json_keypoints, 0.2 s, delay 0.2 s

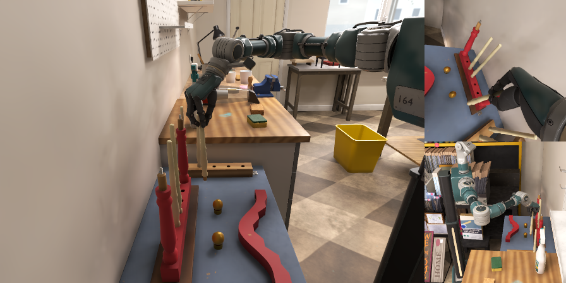R 509 -283 1049, 6 1 -100, 88 46 5, 2, tips 15 35 124, 23 49 125, 6 56 125, -10 42 57, -22 41 53. Base. Camera 653 389 1295, -23 -88 -41, -97 25 -1
{"arm": {"points": [502.2, -284.3, 1168.7, 499.0, -288.4, 1048.3, 518.7, -278.1, 1049.5], "thumb": [15.1, 35.3, 123.9], "index": [23.0, 49.2, 125.3], "middle": [5.6, 55.8, 125.0], "ring": [-9.7, 41.7, 57.4], "little": [-21.7, 41.1, 52.6]}, "base": [0.0, 0.0, 0.000]}

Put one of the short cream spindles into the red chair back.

{"arm": {"points": [568.7, -262.3, 1163.2, 567.4, -266.4, 1042.9, 585.0, -257.0, 1044.0], "thumb": [15.1, 43.9, 121.9], "index": [23.4, 50.5, 124.5], "middle": [5.6, 50.9, 123.0], "ring": [-10.2, 42.6, 56.6], "little": [-21.6, 41.4, 51.8]}}
